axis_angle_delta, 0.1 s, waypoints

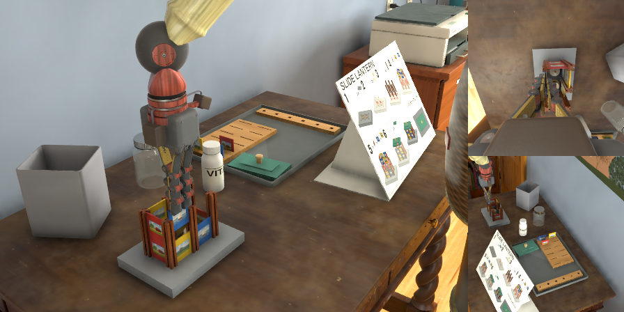R 680 340 154, 0 0 -100, 93 -37 0, 2. Base. Camera 350 1041 629, 27 -85 -45, -96 -28 -3

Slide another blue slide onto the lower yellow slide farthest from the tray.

position: 0.0 0.0 -0.9; rotation: -0.99 0.14 -0.06 0.3; gripper: 0.0
base: 0.0 -0.1 0.0
